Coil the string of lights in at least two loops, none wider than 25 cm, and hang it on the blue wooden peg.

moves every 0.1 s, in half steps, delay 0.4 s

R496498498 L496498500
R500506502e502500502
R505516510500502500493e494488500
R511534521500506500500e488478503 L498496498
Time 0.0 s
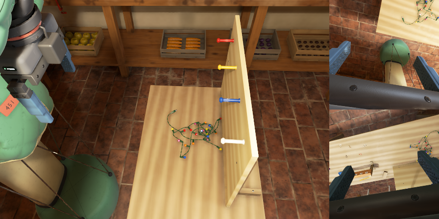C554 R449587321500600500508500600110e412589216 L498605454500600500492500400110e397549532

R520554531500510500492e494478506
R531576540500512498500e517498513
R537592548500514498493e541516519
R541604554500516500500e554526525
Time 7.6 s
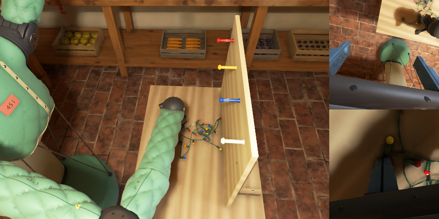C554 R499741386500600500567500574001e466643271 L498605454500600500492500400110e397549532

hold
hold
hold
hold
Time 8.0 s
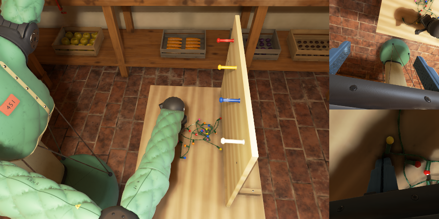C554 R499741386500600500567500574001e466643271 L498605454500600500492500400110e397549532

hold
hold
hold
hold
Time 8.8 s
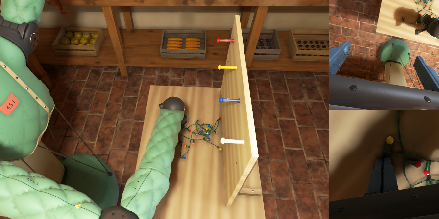C554 R499741386500600500567500574001e466643271 L498605454500600500492500400110e397549532

hold
hold
hold
hold
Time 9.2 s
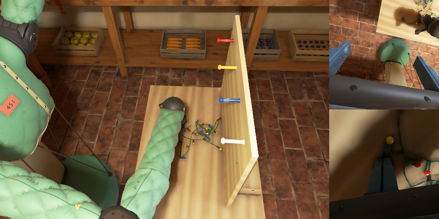C554 R499741386500600500567500574001e466643271 L498605454500600500492500400110e397549532

hold
hold
hold
hold
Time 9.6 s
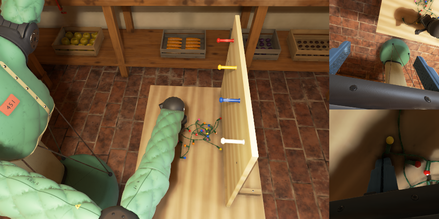C554 R499741386500600500567500574001e466643271 L498605454500600500492500400110e397549532

hold
hold
hold
hold
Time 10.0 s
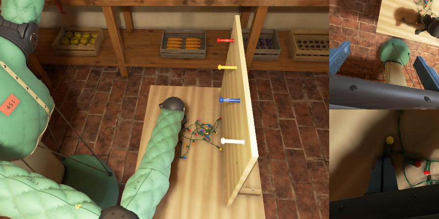C554 R499741386500600500567500574001e466643271 L498605454500600500492500400110e397549532

hold
hold
hold
hold
hold
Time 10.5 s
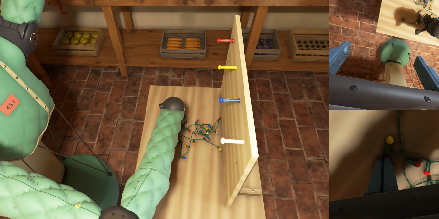C554 R499741386500600500567500574001e466643271 L498605454500600500492500400110e397549532

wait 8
R498496498
R500490500
R502478500500502498500
R504460504500506498500
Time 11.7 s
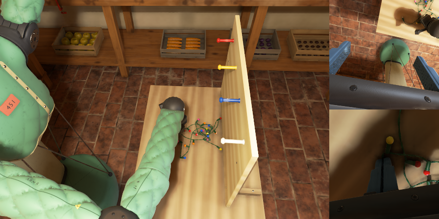C554 R499741386500600500567500574001e466643271 L498605454500600500492500400110e397549532

R508444507500512496500
R515424511500520494500
R519410515500528492500
R523394523501538488500e505446518
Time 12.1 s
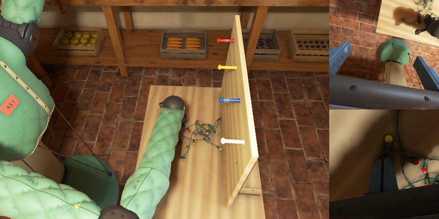C554 R500738386501600500568500573001e466641271 L498605454500600500492500400110e397549532

R526394526503546484500e505442524
R530398534505552482500
R537404544507560482500
R542420556509568481500
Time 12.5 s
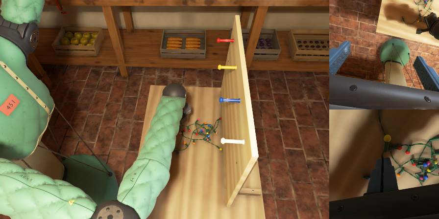C554 R503723389505600499579496562001e467635272 L498605454500600500492500400110e397549532

R544436569513574481500
R543462579517574481500
R543486583519572481500
R540512590519568483500e522524599
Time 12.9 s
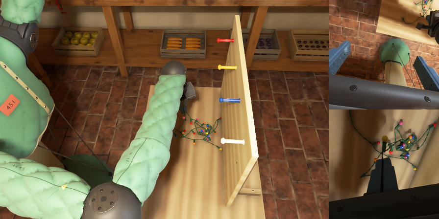C554 R512702398519598499596482521001e469621280 L498605454500600500492500400110e397549532

R538528594521566483500
R536546592521560483500
R533558586519554485500
R529570578517548489500
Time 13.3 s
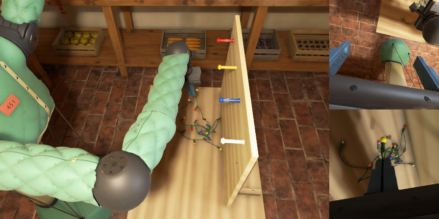C554 R521698416530595498590471468001e473621297 L498605454500600500492500400110e397549531

R526576570517540491500
R522582559516534493500
R517580547514528493500
R512576535510520495500
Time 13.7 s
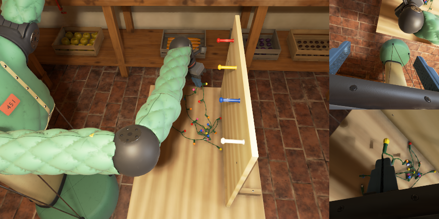C554 R529710435537593496567470432001e475631317 L498605454500600500492500400110e397549531

R510570525508514498500
R505558514506510498500
R500548508504506498500
R500532502
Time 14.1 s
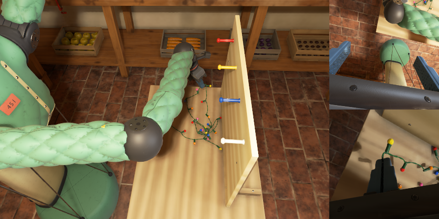C554 R533726446540592497550475417001e475644330 L498605454500600500492500400110e397549531

R500520500502502500500
R500506500
hold
hold
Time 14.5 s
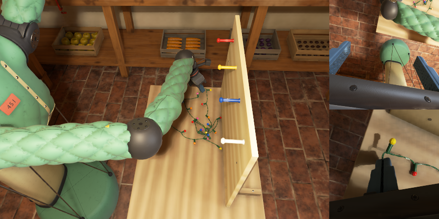C554 R534737448541591497545477414001e475651333 L498605454500600500492500400110e397549531

hold
hold
hold
hold
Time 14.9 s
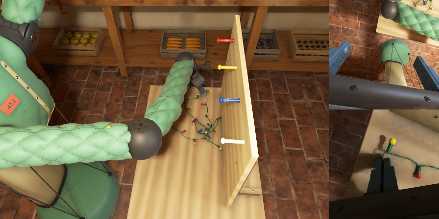C554 R535738448541591497544478413001e474652334 L498605454500600500492500400110e397549531

hold
hold
hold
hold
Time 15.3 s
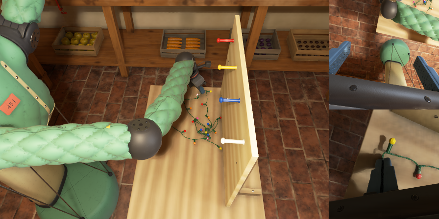C554 R535738448541591497544478413001e474652334 L498605454500600500492500400110e397549531

hold
hold
R498496498500500500514
R498496498500500500508
hold
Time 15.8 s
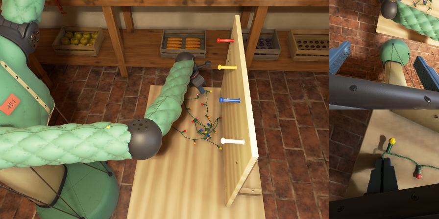C554 R535738448541591497544478413001e474652334 L498605454500600500492500400110e397549531

hold
R496496498500500500513
hold
hold
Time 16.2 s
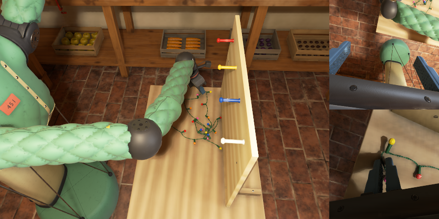C554 R535738448540591497544478413009e474652334 L498605454500600500492500400110e397549531

hold
hold
R498494498
R494488498
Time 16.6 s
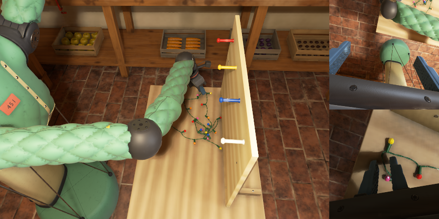C554 R534738448540591497545478413022e474652334 L498605454500600500492500400110e397549531

R488472499500500498503
R480456497500498500500
R471442490496490502500e504468494
R464438476490478507500
R455442455481454513500
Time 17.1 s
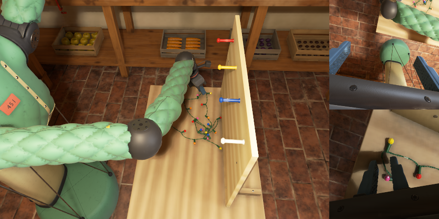C554 R534737448540591497544478413022e475651333 L498605454500600500492500400110e397549531

R452452435475432520500
R451458417471414524500
R450462409472404526503
R448472407476400526500
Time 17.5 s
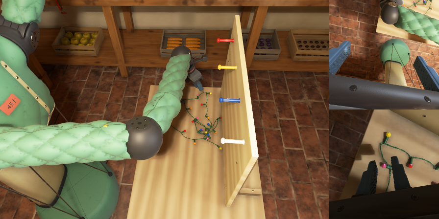C554 R528726445538592497554475420025e476641326 L498605454500600500492500400110e397549531

R444484407480400525500
R440502404484396525500
R438520402485394523500
R438532404489400521500
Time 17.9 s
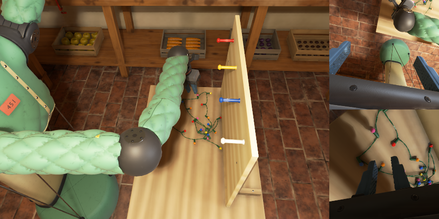C554 R518718429525597498593476472025e475632308 L498605454500600500492500400110e397549531

R442532411493408518500e483522427
R453526429497426516500e487520447
R469516456499452512500
R483508477498474506500
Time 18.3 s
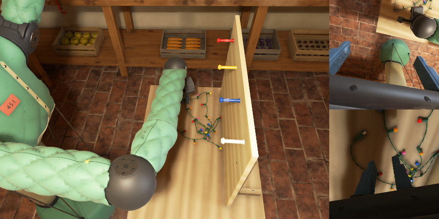C554 R506720410510599500589491544028e472633289 L498605454500600500492500400110e397549531

R492502493
hold
hold
R502506496
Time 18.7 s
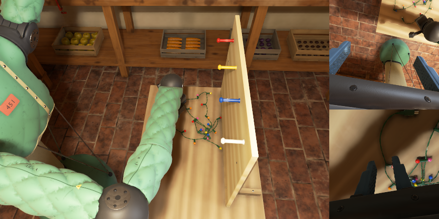C554 R498725397501600500561500579028e469634279 L498605454500600500492500400110e397549532

R504520496502498500500
R506538496500496500500
R508548496500496500500
R506550496500496500500
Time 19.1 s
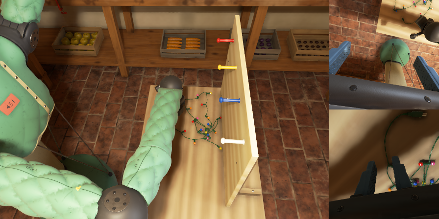C554 R498725397500600499559500581028e469635279 L498605454500600500492500400110e397549532

R504546496
R500532498
R498520498
hold
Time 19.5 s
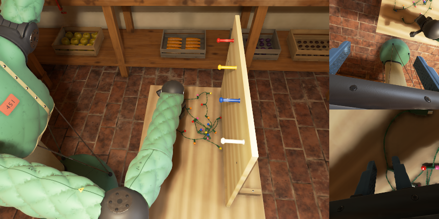C554 R500734396500600500557500582028e470641280 L498605454500600500492500400110e397549532

hold
hold
R498498498
hold
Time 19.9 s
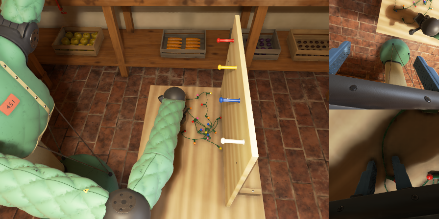C554 R500740396500600500557500582028e470644281 L498605454500600500492500400110e397549532

R498502498
R498506498
R498510500
R498496498
hold
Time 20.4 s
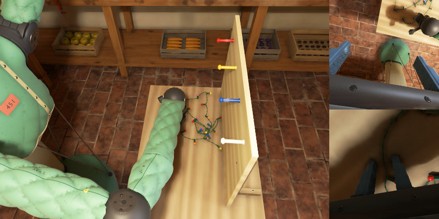C554 R500741396500600500557500582028e470644281 L498605454500600500492500400110e397549532

hold
hold
hold
hold
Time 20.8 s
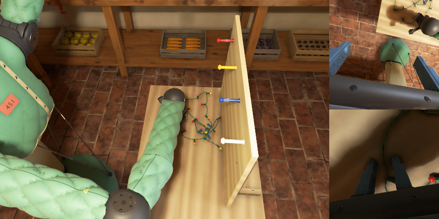C554 R500741396500600500557500582028e470644281 L498605454500600500492500400110e397549532

R498498498500500500472
R498498500
hold
hold
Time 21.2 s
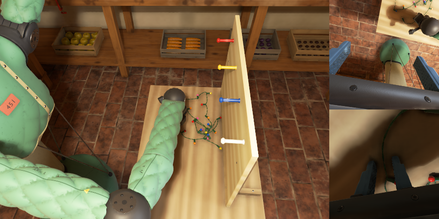C554 R500741396500600500557500582028e470644281 L498605454500600500492500400110e397549532

hold
hold
hold
hold
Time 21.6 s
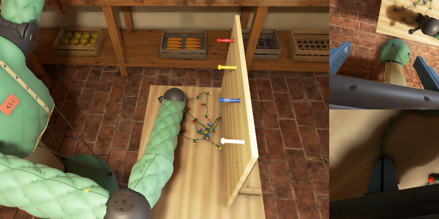C554 R500741396500600500557500582001e470644281 L498605454500600500492500400110e397549532

hold
hold
hold
hold
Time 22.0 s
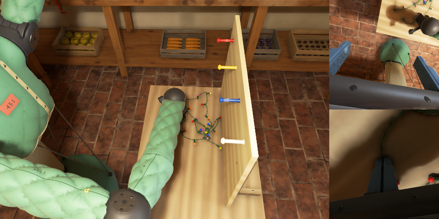C554 R500741396500600500557500582001e470644281 L498605454500600500492500400110e397549532

hold
hold
hold
hold
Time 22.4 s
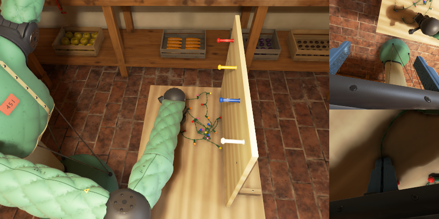C554 R500741396500600500557500582001e470644281 L498605454500600500492500400110e397549532

hold
hold
hold
hold
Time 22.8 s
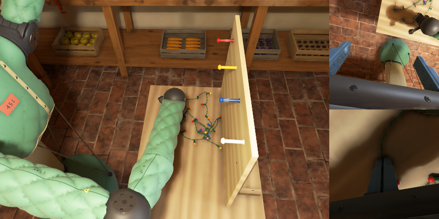C554 R500741396500600500557500582001e470644281 L498605454500600500492500400110e397549532

hold
hold
hold
hold
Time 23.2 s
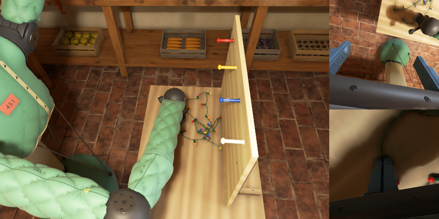C554 R500741396500600500557500582001e470644281 L498605454500600500492500400110e397549532

hold
hold
hold
hold
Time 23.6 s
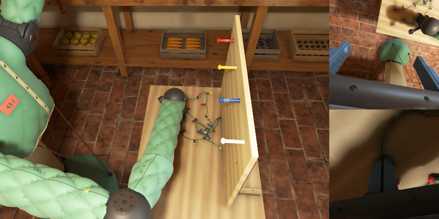C554 R500741396500600500557500582001e470644281 L498605454500600500492500400110e397549532

hold
hold
hold
hold
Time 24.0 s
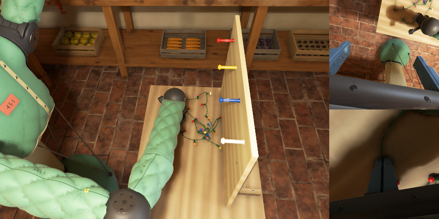C554 R500741396500600500557500582001e470644281 L498605454500600500492500400110e397549532

hold
R500488496500500498500
R500478496500500496500
R504458496502504492500
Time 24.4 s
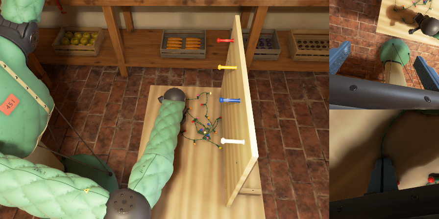C554 R500741396500600500557500582001e470644281 L498605454500600500492500400110e397549532

R510442495501506488500
R521420491501512480500
R531408486500518474500
R545394483502526464500
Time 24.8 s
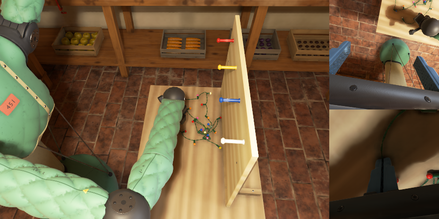C554 R501738396503600500558499582001e470642280 L498605454500600500492500400110e397549532

R553392483503530458500
R561394482507534453500e491438491
R567400484511534451500
R573408485515534451500
